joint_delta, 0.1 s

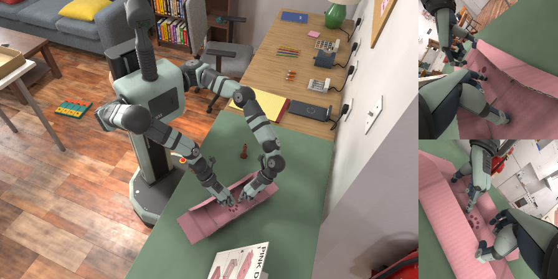R joints 128 2 33 106 27 18 -4, 550 -48 45, 9 2 -100, 98 18 10, 26, tips 11 14 90, 13 68 92, 5 37 62, -8 34 55. L joints 100 7 29 47 -13 -61 -90, 595 61 10, 2 0 -100, 20 98 1, 60, tips 14 9 103, 14 -89 104, 5 -37 62, -9 -34 56. Torso joints 624. Base. Camera 910 -441 1043, -49 43 -76, 67 74 0

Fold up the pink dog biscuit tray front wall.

R555553505570496493518510t500491508i499508507m500500501r500500500 L486487483494508503493485t499496501i504515504m501500500r500500500 T499 B500500500
